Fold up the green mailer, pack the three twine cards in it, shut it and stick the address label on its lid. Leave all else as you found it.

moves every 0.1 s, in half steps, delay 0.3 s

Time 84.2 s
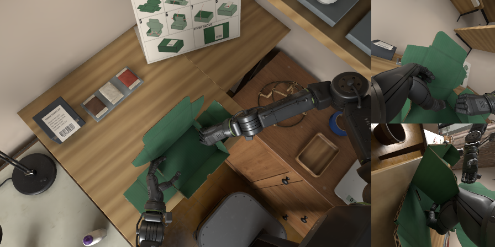C572 R529732312459579545429503430000t514530591i516541591m506538552r492536547l481535543e630669327 L499709277565526571570517430053t513493605i518428605m503428605r489427602l477426592e487678160

L503500503
hold
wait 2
R500496500502500501500 L502504501501498490500
R497488500502498504500 L497512503504496480500
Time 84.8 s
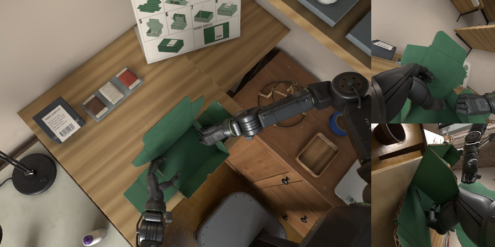C572 R529732312459579545429503430000t514530591i516541591m506538552r492536547l481535543e630669327 L499709278565526571570517430053t513493605i518428605m503428605r489427602l477426592e487678161

R497486500 L496518505506496474500
L496518505506496474500
Rt505520487i504484487 L497518503504498483500
L500520500
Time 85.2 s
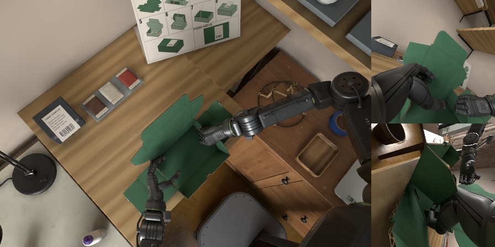C572 R529731312457578545430503429000t516530591i516541591m505538553r492536547l481535543e630669327 L499710278566521573572513432053t513493605i518428605m503428605r489427602l477426592e488678161

L501522498
L503522500l496500500
hold
hold
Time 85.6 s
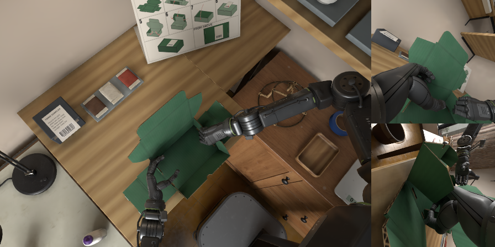C572 R529730312457578545430502429000t517530591i516542591m505538553r492536547l481535543e630668327 L498712279566512574573508433053t513493605i518428605m503428605r490427602l481426591e488680164

L499514502l492499501
Ll491499501
Ll490498500
Ll488498500
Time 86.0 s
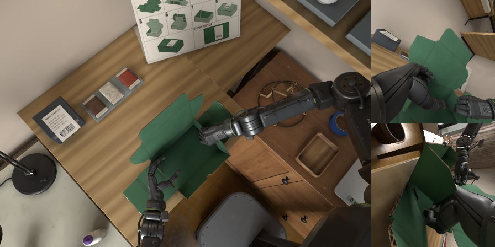C572 R529730312457578545430503429000t517530591i516542592m505538553r492536547l481535543e630668327 L498713279566513574574509433053t513493605i518428605m503428605r491427602l484427591e488681164

Rt502511494i502491494 Ll487497500
Rt500499500i500499500 Ll486497500
Ri500501500 Lr499501500l485496499
Rt500498500i500502501 Ll484496499
Rt501498499i500502500
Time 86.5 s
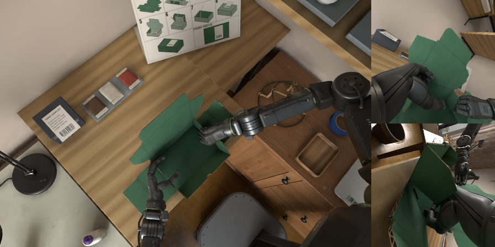C572 R529730312457578546430503429000t517530591i516542592m505538553r492536547l481535543e630668327 L498713279566513574574510433053t513493605i518428605m503428605r491427602l483427591e488681164

Rt500497499i499503500 Ll483496499
Rt499493500i498511499m500499503r500499503l500499503
Rt498490500i498516499m500500505 Ll482496498
Rt497491500i498514500m500499506r500498506l501498505 Ll481495498
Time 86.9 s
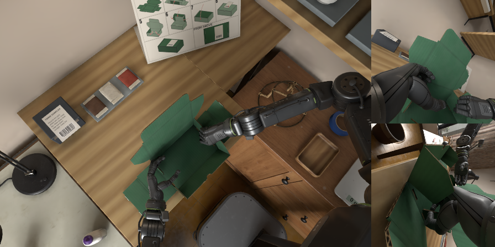C572 R529730312457578545430502429000t517528591i516544592m505538553r492536547l481535543e630668327 L499713279566513574574510433053t513493605i518428605m503428605r490427602l482427591e488681164

Rt498495500i499508500m500499506r500500503l500500503 Ll481494498
Rt499499500m500500504r500500503l501498503 Ll482493498
Rm500500503r500500502l500499502 Ll480496498
Rl501499502 Ll482496498
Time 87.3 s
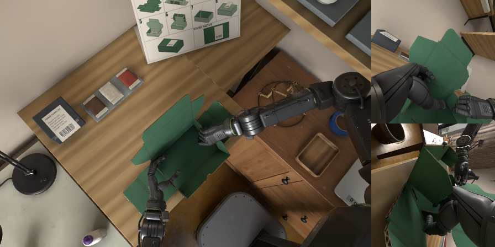C572 R529730312457578545430502429017t514518591i514559592m505537558r492534552l482534547e630668327 L499713279566514574574510433053t513493605i518428605m503428605r490427602l482428591e488681164

Ll481495497
R500482500r500500501 Ll483494498
R503448497 Ll482494498
R511418491492500491500 Ll485494498
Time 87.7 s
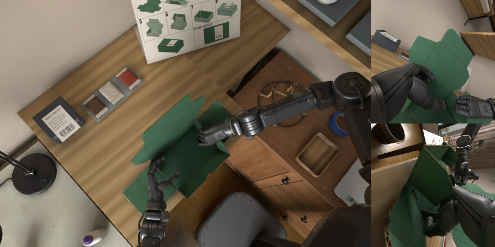C572 R529730312457578545430502429018t514518591i514561592m505536562r492534554l482533549e630668327 L499713279566514574574510433053t513493605i518428605m503428605r490427602l481427591e488681164

R519406484478502476500r500499501 Ll484497499
R528414476464502462500 Ll486499499
R536432467455502451500 Ll485498499
R541466458452500449500 Ll487498500
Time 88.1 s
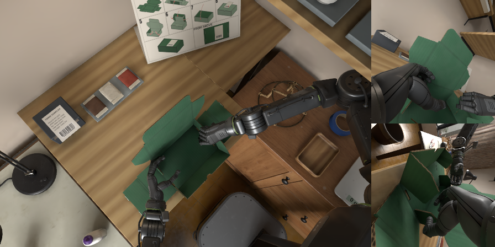C572 R530723311458579545430502429018t514518591i514561592m505536562r492534555l482533550e631664328 L499713279566514574574510433053t513493605i518428605m503428605r490427602l481426591e488681164

R542506454450500447500 Ll485497500
R535534462458500457500 Ll487498500
R521546478474500472500
R508546494
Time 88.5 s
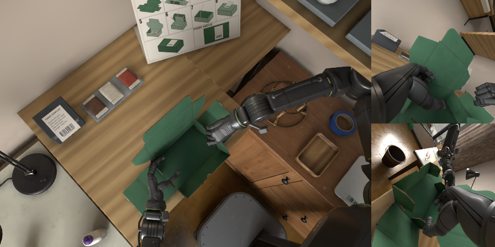C572 R538711304483596522430504429018t514518591i514561592m505536562r492533556l482533550e629652329 L498713279566514574574510433053t513493605i518428605m503428605r490427602l482427591e488681164

R502544501e490512499 Ll487497500
R500536503e493508499 Ll488497500
R499522502
Ll488499500
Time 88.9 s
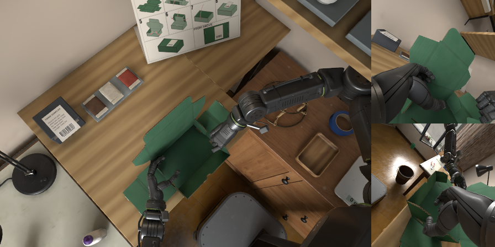C572 R542719300499600507430504428018t514518591i514561592m505536562r492533556l482533550e627656328 L498714279566513574574509433053t513493605i518428605m503428605r490427602l483429592e488681164

Ll489497500
Ll490497499
hold
R500502500t501505500i501495500 Ll490498500
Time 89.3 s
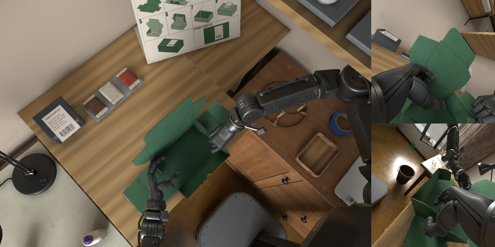C572 R542722300499600507430504428018t514518591i514561592m505536562r492533556l482533550e626656328 L498714279566513574574509433053t513493605i518428605m503428605r490427602l483429592e488681164

R501508498501502498500 Ll490496500
R503510497501504498500i500495500 Ll491498501
Rt500502500i500495500 Ll491497500
Ri501495500 Ll490498501
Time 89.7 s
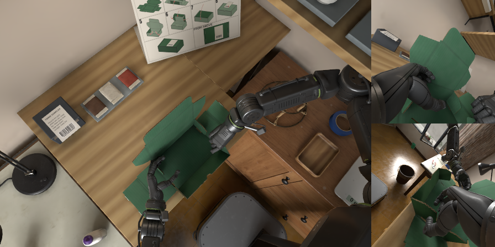C572 R542722300499600507430504428017t514519591i514560592m505536562r492533556l482533550e626656328 L498714279566513574574509433053t513493605i518428605m503428605r491427602l484430591e488681164

Rt500502500i501495500 Ll490497500
Rt500503500i501495500 Ll490496500
Rt500504500i500495500 Ll490497500
Rt500504500i500495500 Ll490495500
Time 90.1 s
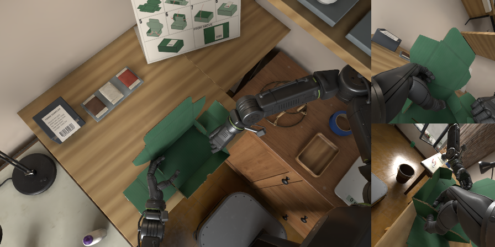C572 R542724300500600508429505430009t515523591i515553592m505536562r492533556l482533550e626656328 L498714279566513574574509433053t513493605i518428605m503428605r491426602l484430591e488681164

Ri500495500 Ll490496500
Rt500503500i501495500 Ll490496500
Rt500504499
R495502506494500495500t500505499 Ll489496500
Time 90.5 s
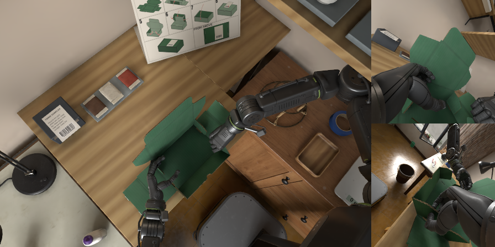C572 R542724300500600508429505430002t515527591i515547592m505536562r492533556l482533550e626656328 L498714279566513574574509433053t513493605i518428605m503428605r491426602l484430591e488681164

R487504515483500483500t500504498i500496498
R478510523477500478500t501510494i502490492m500500498r500500498l500500498 Ll489494499
R471516528478500479500t502517489i504484487m500500497
R468522528486500486500t502518488i504484486r500500497 Ll489495499
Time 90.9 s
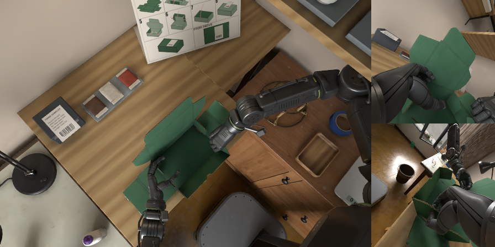C572 R542724300500600507429505430000t515530591i516543592m505537562r492533556l482533550e626656328 L498714279566513574574509433053t513493605i518428605m503428605r490426602l484430591e488681164

R468530528t502519488i504483486m500500497l501500498
R474532525r500500498 L498512499501502498500
R483528517m500500497r500500498l501500498 L500516497506504505500l489497500
R492518509i504484487r500500498l500500498 L501518498512506510500
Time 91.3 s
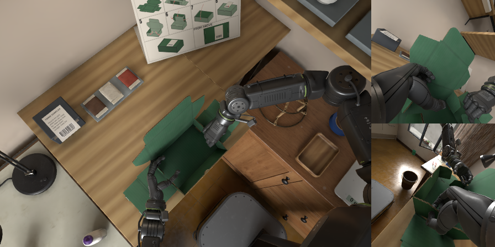C572 R538726304512599495430505429000t515530590i516542591m505537560r492533553l482533548e618660327 L498714279566513574574509433053t513493605i518428605m503428605r490425602l484429591e488681164

R496512505 L503520497515508513500
Rt503520487m500500498r500500498l500500498 L503524497520508517500l488498501
L503526497523508522500
L503528497525506524500
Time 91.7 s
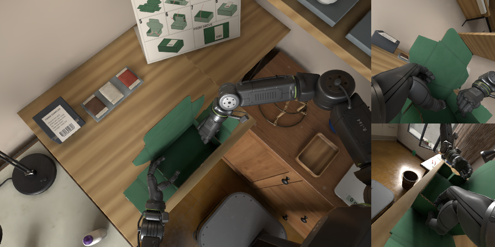C572 R535730307514599494430505429000t515530591i516541591m505538558r492533551l483533545e613664326 L499715278567513573572517432053t513493605i518428605m503428605r490426602l484429591e488682165

Rm500500498r499501499l500501499 L501528496522506521500
L500526497517504514500
L498524499512504510500
R500504500m500500498r500501499l500501500 L501524498508502506500
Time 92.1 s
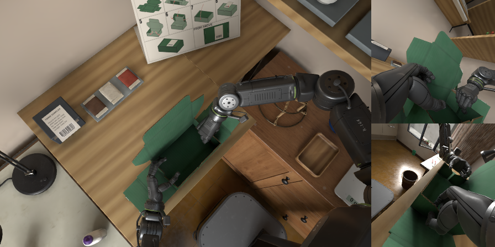C572 R535730307513599494430505429000t515530591i516541591m505538556r492533549l483533544e613664326 L499717277567513573565537433053t513493605i518428605m503428605r491425602l485429591e489685168

Lt493503499
Lt491505499
Lt490507499
Lt488509499l489502501
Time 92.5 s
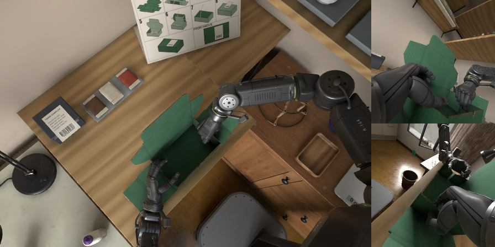C572 R535730307513599494430505429000t515530591i516541591m505539554r492534548l482534543e613664326 L499718277568513573560548436049t520489605i518428605m503428605r491425602l483426591e490686169

Lt487510498
Lt487508499l488510502
L500522500501500496500l487516502
Ll487516502
Ll487516500
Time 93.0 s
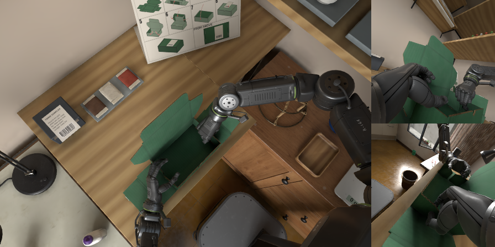C572 R535730307513599494430505429000t515530591i516541591m505539553r492535548l482534543e613664326 L499718277568514572559548435048t520489605i518428605m503428605r490426602l482426591e490686169

Ll488515499
Ll489513498
Ll489511498
L501526498
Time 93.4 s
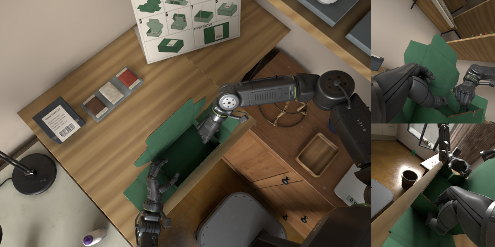C572 R535730307513599494430505429000t515530591i516541591m505539553r492535548l482534543e613664326 L499717277568514572559549436051t519491605i518428605m503428605r490427602l484441592e490686169

hold
Rt503520486i504484488m500499499r500501499l500501499
hold
hold
R497502500500500500500
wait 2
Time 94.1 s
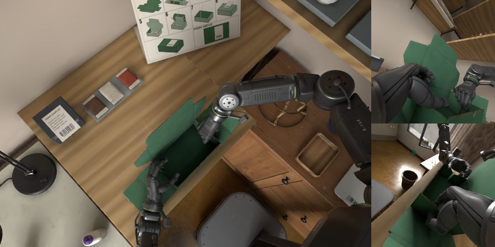C572 R535730307513599494430505429000t515530591i516541591m506538552r492536547l482535542e613664326 L499717277567514573559549436052t519492605i518428605m503428605r490427602l487448589e490686169

hold
R497502500
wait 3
Rt502515491i503488492 L500526500501502496500
Rt501505498i501496498 L500528500503502497500
Rt500499500i500501500
R497494500t500498500
R500456500499502502500t500498500i499502501
R503412500498508506500t500498500i499503501
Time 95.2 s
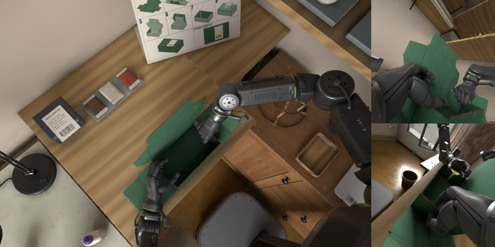C572 R535730307513599494430505429000t515530591i517541591m505538552r492536547l482535542e613664326 L499717277568514572558550436052t520493605i518428605m503428605r490427602l487448589e490686170

R505392507494522519500t500494500i499508500m500499502r500500501l500500501
R507398514490536533500t500491500i499513499m500500504r500500503l500499503e592466515
R508414525487546544500t500495500m500498506r500499503l501498505e607482510
R508426533485550548500t500500499i499506500m500499506r500498505l500499503e612488504
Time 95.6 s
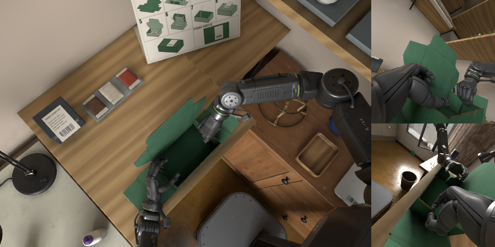C572 R535721307510599493428503431001t515527591i516544592m505538552r492536547l482535542e619659327 L499717277568514572558550436052t520493605i518428605m503428605r490427602l487448589e490686170

R510440540486552551500m500500505r500500503l501498503
R514454546486552551500m500501504r500500503l500499502
R521472552487552549500r500500502l501499502 Ll488494503
R529488559488550548500 Ll487491503
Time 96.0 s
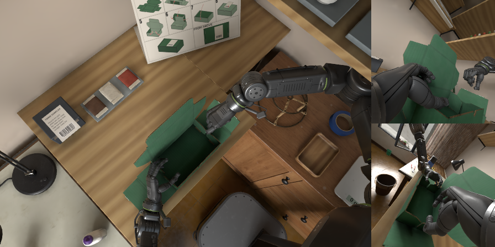C572 R536705311482598488415479453011t515522591i515556591m505536559r492534552l482534547e637656328 L499717277568514572558550436052t520493605i518428605m503428605r490427602l487448589e490687170

R538502561491546542500r500500502l500500501 Ll488490502
R543512563493538536500l500500501 Ll492490501
R545518564495534530500r500500501 Ll493493500
R539518556498528521500 Ll492500501
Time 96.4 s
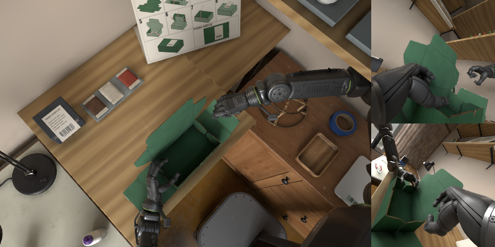C572 R540699319451587491415451482011t515523590i514556592m505537562r492534554l483532549e654660325 L499718277568514572558549435049t521490605i518428605m503428605r490427602l485441591e489687170

R523514538
hold
hold
hold
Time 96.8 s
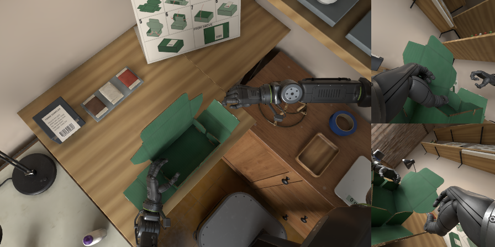C572 R546701328437578498422437498011t515523590i514556592m505537562r492534555l482532550e662667321 L499718277568514572558549435049t522489605i518428605m503428605r490427602l485432590e489687170

hold
hold
hold
R495504503
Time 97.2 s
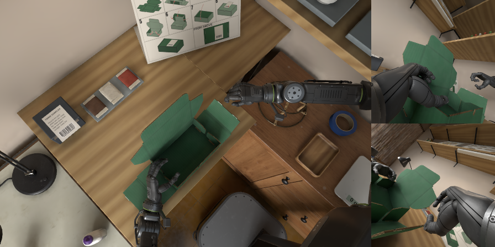C572 R547702330436577500423436500011t515523590i514556592m505537562r492534555l482532550e664669320 L499718277568514572558549435049t522489605i518428605m503428605r490427602l485433591e489687170

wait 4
Rt500498504i500503505m500500504r500499501
Rt500489511i500514512m499502518r500498510l500499503
Rt499477514i501526513m498521536r499506532l500501522
Rt499473509i503528506m498541537r497538545l497521539
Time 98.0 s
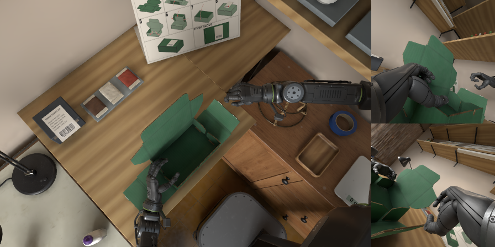C572 R547702331436577500423436500011t515523590i514556592m505537562r492534555l482532550e664669320 L499718277568514572558549435049t522489605i518428605m503428605r490427602l485433591e489687170

Rt499478503m499549524r497552536l494551533
Rt499488499i503508499r499545515l494549516
Rt499494499m500517501r500526500l497533498
Rm500506499r500512498l499514495
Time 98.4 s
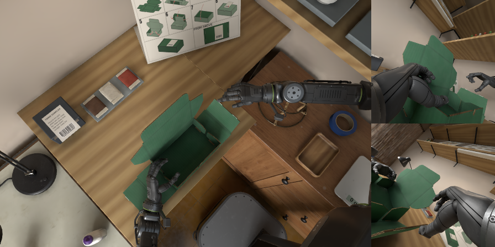C572 R547702331436577500423436500071t514495604i516586605m503572605r490563602l480551589e664669320 L499718277568514572558549435049t522489605i518428605m503428605r490427602l485433591e489687170

Rr500506499l500507497 Ll492509501
Ll493514501
Rl500501499
hold
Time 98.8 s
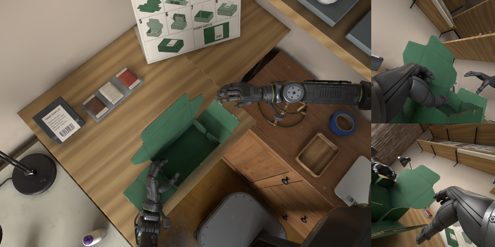C572 R547702331436577500423436500080t513490603i518589604m503589605r489590602l476587586e664669320 L499718277568514572558549435049t522489605i518428605m503428605r490427602l485434591e489687170

hold
hold
hold
hold
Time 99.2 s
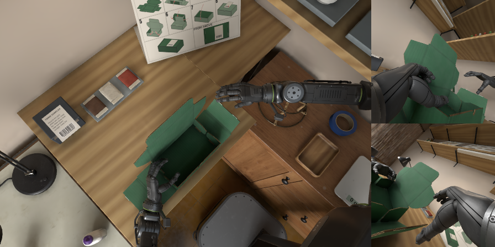C572 R547702331436577500423436500080t513489603i518589604m503590605r489590602l477585587e664669320 L499718277568514572558549435049t522490605i518428605m503428605r490427602l486443591e489687170

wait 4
R522506508501502496500t500508501i500494501m500496500r500497500l500496502
R546512513499502492500t500513501i500488501m500490500r500491500l500492504
R565522516499504486500t500515501i500486501m500487501r500489500l500488504
R565532516499504483500t500513500i500488500m500487500r500489500l500494502
R549548513499504483500t500506500i500495500m500489500r500489500l500496501
R532562509500504484500t500504500i500496500m500495500r500496500l500498500
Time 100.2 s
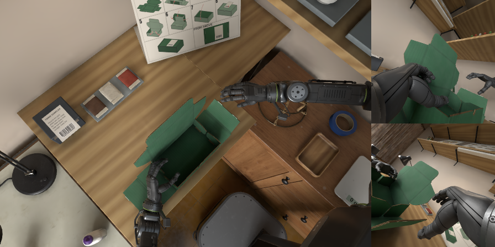C572 R552703332438578501422438501070t513499604i518580605m503583605r489584602l477579590e667668319 L499718277568514572558549435049t522490605i518428605m503428605r490427602l486443591e489687170

R516574506499502489500t500503500i500499500m500501500r500495500
R503574503t500508500i500497500m500501500
R499556502t500501500m500498500r500498500
R494530498t500504500i500497500r500499500
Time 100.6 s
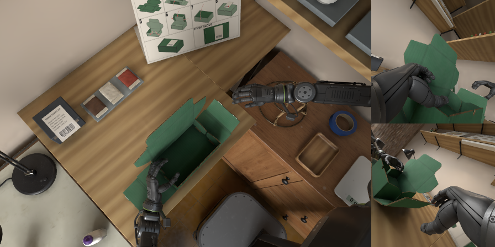C572 R561711334445584503416445503051t513508604i518572605m503571605r489573602l477572592e672665316 L499718277568514572558549435049t522490605i518428605m503428605r490427602l486443591e489687170

R479516485501498498500t500497500i500499500
R460512466500496500500i500501500
R447494455500490500500i500501500
R444472452500486500500
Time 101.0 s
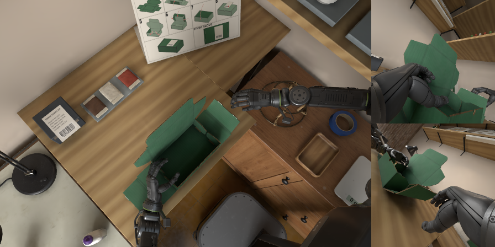C572 R561720333447585502415447503045t513512605i518569605m503570605r490571602l477571592e671671316 L499718277568514572558549435049t521490605i518428605m503428605r490427602l486443591e489687170

R441456452500474500500
R438456455501464498500e447498523
R431470455505452504500e438528518
R425484455509446511500
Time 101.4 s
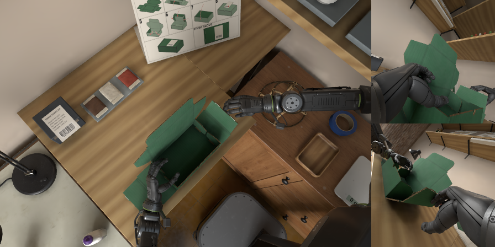C572 R553718326446584499416446498047t513510604i518569605m503570605r490571602l477572592e666670319 L499718277568514572558549435049t522490605i518428605m503428605r490427602l486443591e489687170

R421500457513442519500
R420514461517442523500
R424530469523444519500
R430544475528448513500i500502500
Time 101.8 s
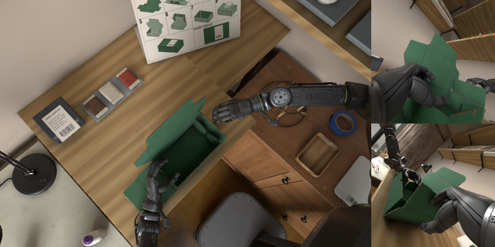C572 R542713317446583487422445472047t513510604i518569605m503570605r490571602l477572592e656672322 L499718277568514572558549435049t522490605i518428605m503428605r490427602l486443591e490686170

R452544483528464501500
R473536488525480492500
R491528495523492485500e478476510
R497524497520494486500
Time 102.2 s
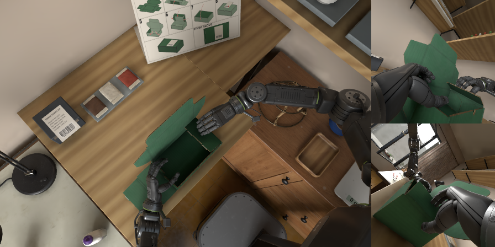C572 R529718311444580480444445438048t513509604i518570605m503570605r490571602l477572592e635686321 L499718277568514572558549435049t522490605i518428605m503428605r490427602l486443591e490686170

R497516497515496489500i500499500
R497510500
R497506500i501498500
hold
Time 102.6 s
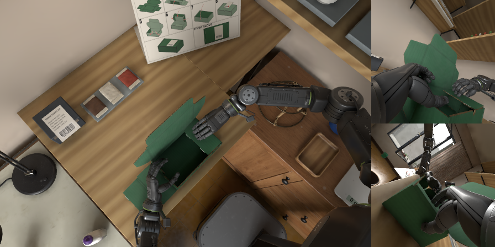C572 R528722310450585487444456430049t513509604i517571605m503570605r490571602l477572592e633683322 L499718277568514572558549435049t522490605i518428605m503428605r490427602l486443591e490686170

Ri501497500
Ri501496500
R496506502501500498500t500502500i501499500m500498500r500498500l500498500
R496512502508500494500t500505500m500495500r500495500l500495500
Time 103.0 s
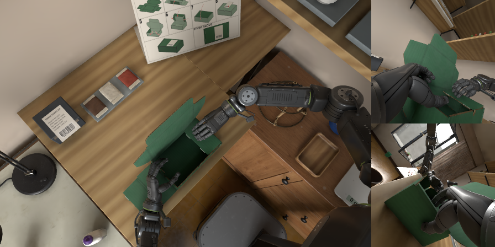C572 R528722310451586488443458429049t513509604i517572605m503570605r490571602l477572592e632682323 L499718277568514572558549435049t522490605i518428605m503428605r490427602l486443591e490686170

R493518502518500489500m500495500
R492522501523502485500t500501500m500500499r500495500l500496500
R492524501526504485500t500507499i500494500m500499499l500499500
R494526500529508485500m500499500
R496526502530510486500m500498500l500499500
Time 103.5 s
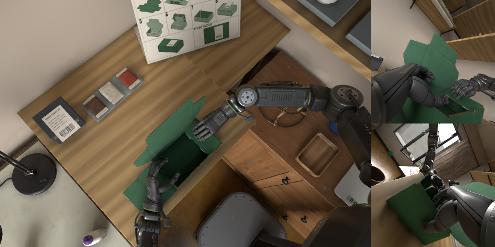C572 R528724310454589493442465427045t513512605i518571605m503568605r490566602l477567592e630680324 L499718277568514572559549435049t522490605i518428605m503428605r490427602l486443591e490686170

R496524502529512488500t501506500i500495500m500497500r500498500l500498500
R496520502526510491500i500495500m500497500l500497500e487466510
R497516503524508494500t501506500i500494500m500497500r500497500 L497520500
R499514504521506494500t501507499i500494500m500497500l500498500 L497516500
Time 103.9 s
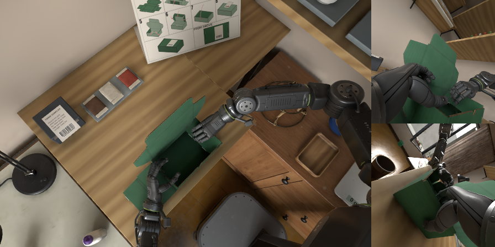C572 R528728310461592508437480425039t512515604i517568605m503567605r490564602l477566592e629676325 L499718277568514572559549435049t522490605i518428605m503428605r490427602l486442591e490686170

R499512504517506496500t501508499i500493500m500497500r500497500l500497500 L497512500
R499510504514506496500t501509498i500493499m500496500r500497500l500497500 L498508499
R499508504514506496500t501510498i500493499m500496500r500497500l500497500 L498506499
R499508504514506493500t501511498i500492499m500496500r500497500l500497500 L498504499
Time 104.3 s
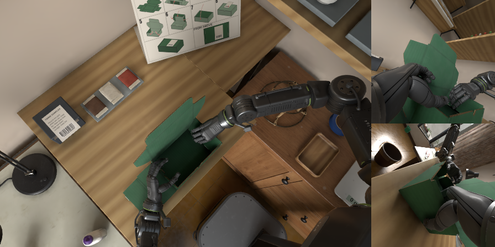C572 R528730311466591524433494426032t513519604i517565605m503563605r490561602l477563592e627671326 L499717277568514572559549435050t522491605i518428605m503428605r490427602l486442591e490686170

R500506506511506496500t502511498i500491499m500496499
R502506507508504499500t501512497i499490499m500495499r500498500l500498500
R504504508506502502500t502513496i499489498m500495499r500498500l500498500
R504504508505500504500t502514496i499488498m500494499r500498500l500498500 L502508501
